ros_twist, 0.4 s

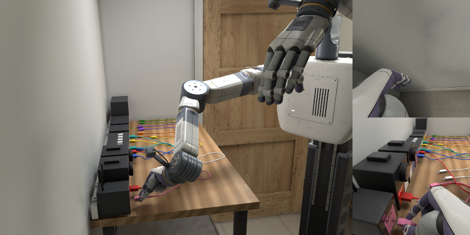R 666 -254 42, 50 -35 -79, -58 -81 0, 1, tips 15 35 125, 16 57 126, 6 45 62, -10 43 56, -22 42 51. L 602 170 433, 0 0 -100, -100 0 0, 96, tips 15 12 123, 21 -106 124, 4 -106 125, -13 -107 122, -28 -104 102. Base. Camera 1104 463 551, -61 -74 -29, -77 64 -2

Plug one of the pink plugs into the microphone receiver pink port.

right_twist: {linear: {x: 0.004, y: -0.003, z: -0.003}, angular: {x: 0.00, y: 0.00, z: 0.00}}
right_gripper: {position: 0.000}
right_thumb: {thumb_x: 0.000, thumb_y: 0.000, thumb_z: 0.000}
right_index: {index_x: 0.000, index_y: 0.000, index_z: 0.000}
right_middle: {middle_x: 0.000, middle_y: 0.000, middle_z: 0.000}
right_ring: {ring_x: 0.000, ring_y: 0.000, ring_z: 0.000}
right_little: {little_x: 0.000, little_y: 0.000, little_z: 0.000}
left_twist: {linear: {x: 0.000, y: 0.000, z: 0.000}, angular: {x: 0.00, y: 0.00, z: 0.00}}
left_gripper: {position: 0.096}
left_thumb: {thumb_x: 0.000, thumb_y: 0.000, thumb_z: 0.000}
left_index: {index_x: 0.000, index_y: 0.000, index_z: 0.000}
left_middle: {middle_x: 0.000, middle_y: 0.000, middle_z: 0.000}
left_ring: {ring_x: 0.000, ring_y: 0.000, ring_z: 0.000}
left_little: {little_x: 0.000, little_y: 0.000, little_z: 0.000}
cmd_vel: {linear: {x: 0.000, y: 0.000}, angular: {z: 0.000}}
